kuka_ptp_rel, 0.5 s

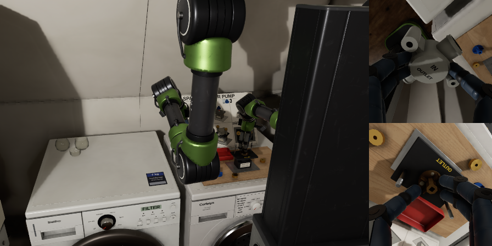R joints -15 22 66 -30 -67 -121, 619 -114 113, -7 5 -100, -80 60 9, 25, tips 0 -22 145, 12 20 147, -12 21 147. L joints 10 -2 117 35 -91 143, 458 209 240, -11 -13 -98, 78 -63 0, 48, tips 0 32 145, 12 -33 147, -12 -33 147. Torso joints 837. Base. Camera -576 375 772, 91 -15 -40, -15 -99 3

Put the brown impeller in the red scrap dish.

R: PTP_REL {A1 0.17, A2 -0.04, A3 -0.01, A4 0.04, A5 0.13, A6 -0.13}
R: GRIP(19.2)
R: SET_thumb({thumb_x 0.0, thumb_y 4.2, thumb_z -0.1})
R: SET_index({index_x 0.0, index_y -4.0, index_z -0.3})
R: SET_middle({middle_x 0.0, middle_y -5.3, middle_z -0.1})
L: GRIP(33.4)
